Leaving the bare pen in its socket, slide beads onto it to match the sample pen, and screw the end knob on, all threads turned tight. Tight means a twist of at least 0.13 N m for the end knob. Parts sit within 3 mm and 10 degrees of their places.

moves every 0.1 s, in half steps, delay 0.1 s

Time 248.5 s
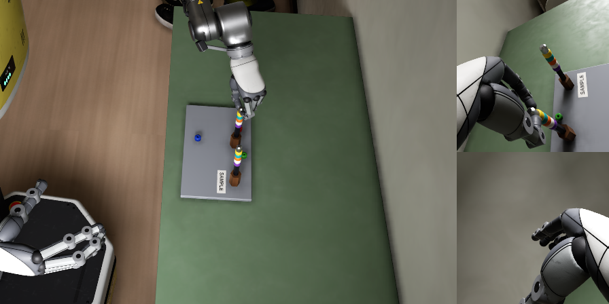C553 R459720384563493577577504437104t509490633i525612635m507613635r489613631e374803375 L537822521500600500455500589001t518461623i519436624m507451567r489453560e479752616

Lt502482492
Lt501486494i503514493
Lt501486494
Lt501486494
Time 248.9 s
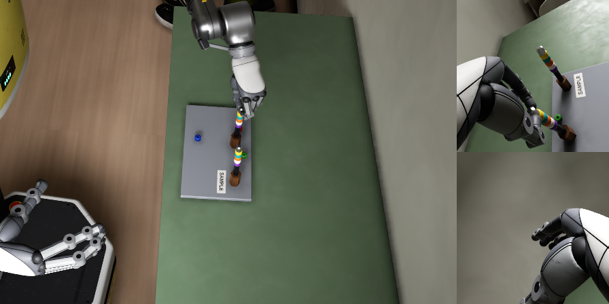C553 R459720384563493577577504437104t509490633i525612635m507613635r489613631e374803375 L537822521500600500458501591001t518461622i519436624m507451567r489453560e479751616

Lt501486494
L497498501500508500500t501486494
L497498501500516500500t501486494
L500498500500512500500t501486494
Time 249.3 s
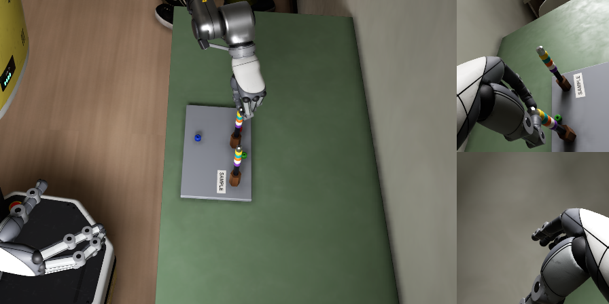C553 R459720384563493577577504437104t509490633i525612635m507613635r489613631e374803375 L537822521500600499460501592001t518461622i519436624m507451567r489453560e480750616

Lt501486494
Lt501486495
Lt501486495
L497498501500502500500t501486494
